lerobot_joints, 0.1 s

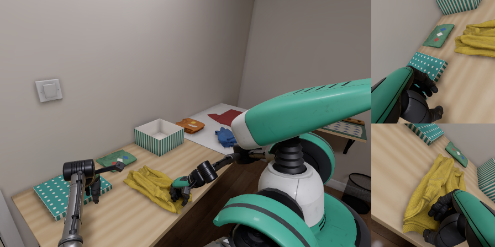R joints 71 28 -76 127 27 -102 81, 432 7 16, 1 0 -100, 100 3 1, 25, tips 15 27 124, 21 67 125, 4 66 125, -12 66 122, -28 68 109. L joints 95 64 -73 97 86 -61 2, 608 258 118, 1 -1 -100, -86 51 -1, 26, tips 15 -26 124, 21 -67 125, 4 -68 125, -13 -67 122, -28 -70 109. Torso joints 153. Base. Camera 52 498 648, 55 -73 -41, -79 -61 5
{"right_j1.pos": 71.5, "right_j2.pos": 28.0, "right_j3.pos": -76.2, "right_j4.pos": 127.0, "right_j5.pos": 26.6, "right_j6.pos": -101.7, "right_j7.pos": 81.2, "right_grip.pos": 26, "right_thumb_x.pos": 14.8, "right_thumb_y.pos": 26.6, "right_thumb_z.pos": 124.2, "right_index_x.pos": 20.8, "right_index_y.pos": 67.1, "right_index_z.pos": 125.3, "right_middle_x.pos": 4.1, "right_middle_y.pos": 66.5, "right_middle_z.pos": 125.1, "right_ring_x.pos": -12.5, "right_ring_y.pos": 66.1, "right_ring_z.pos": 122.1, "right_little_x.pos": -27.9, "right_little_y.pos": 68.0, "right_little_z.pos": 109.1, "left_j1.pos": 94.6, "left_j2.pos": 64.0, "left_j3.pos": -73.0, "left_j4.pos": 96.7, "left_j5.pos": 85.8, "left_j6.pos": -61.0, "left_j7.pos": 1.7, "left_grip.pos": 28, "left_thumb_x.pos": 15.0, "left_thumb_y.pos": -26.1, "left_thumb_z.pos": 123.9, "left_index_x.pos": 20.7, "left_index_y.pos": -67.4, "left_index_z.pos": 125.2, "left_middle_x.pos": 4.0, "left_middle_y.pos": -67.7, "left_middle_z.pos": 125.1, "left_ring_x.pos": -12.7, "left_ring_y.pos": -67.4, "left_ring_z.pos": 121.9, "left_little_x.pos": -27.8, "left_little_y.pos": -69.8, "left_little_z.pos": 109.3, "t1.pos": 153.1, "forward.pos": 0.0, "left.pos": 0.0, "turn_left.pos": 0.0}

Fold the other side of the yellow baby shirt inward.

{"right_j1.pos": 71.4, "right_j2.pos": 28.1, "right_j3.pos": -76.2, "right_j4.pos": 126.4, "right_j5.pos": 26.8, "right_j6.pos": -101.2, "right_j7.pos": 80.9, "right_grip.pos": 18, "right_thumb_x.pos": 14.8, "right_thumb_y.pos": 30.6, "right_thumb_z.pos": 124.2, "right_index_x.pos": 20.8, "right_index_y.pos": 62.9, "right_index_z.pos": 125.3, "right_middle_x.pos": 4.1, "right_middle_y.pos": 61.7, "right_middle_z.pos": 125.1, "right_ring_x.pos": -12.5, "right_ring_y.pos": 60.3, "right_ring_z.pos": 122.0, "right_little_x.pos": -27.9, "right_little_y.pos": 63.2, "right_little_z.pos": 109.0, "left_j1.pos": 94.7, "left_j2.pos": 64.0, "left_j3.pos": -73.0, "left_j4.pos": 96.7, "left_j5.pos": 85.8, "left_j6.pos": -61.1, "left_j7.pos": 1.7, "left_grip.pos": 28, "left_thumb_x.pos": 14.9, "left_thumb_y.pos": -26.2, "left_thumb_z.pos": 123.9, "left_index_x.pos": 20.7, "left_index_y.pos": -68.1, "left_index_z.pos": 124.9, "left_middle_x.pos": 3.9, "left_middle_y.pos": -67.9, "left_middle_z.pos": 125.3, "left_ring_x.pos": -12.7, "left_ring_y.pos": -67.5, "left_ring_z.pos": 121.9, "left_little_x.pos": -27.7, "left_little_y.pos": -69.9, "left_little_z.pos": 109.3, "t1.pos": 152.9, "forward.pos": 0.0, "left.pos": 0.2, "turn_left.pos": 0.0}
